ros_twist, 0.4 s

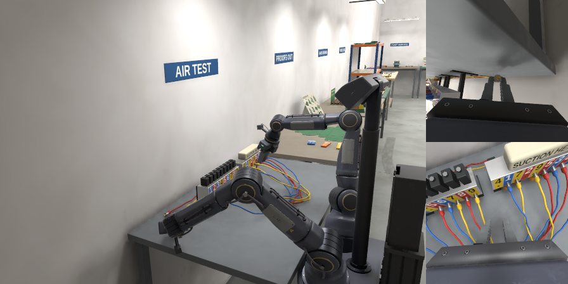R 480 -297 196, 41 -11 -91, -26 -97 0, 24. L 663 228 42, 57 -64 -52, 75 66 1, 13. Base. Camera -114 1181 746, 49 -83 -27, -86 -50 -4

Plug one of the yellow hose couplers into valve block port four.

right_twist: {linear: {x: -0.001, y: 0.000, z: 0.000}, angular: {x: 0.00, y: 0.00, z: 0.00}}
right_gripper: {position: 0.024}
left_twist: {linear: {x: -0.221, y: 0.008, z: -0.012}, angular: {x: -0.01, y: 0.00, z: 0.57}}
left_gripper: {position: 0.000}
cmd_vel: {linear: {x: 0.000, y: 0.000}, angular: {z: 0.000}}
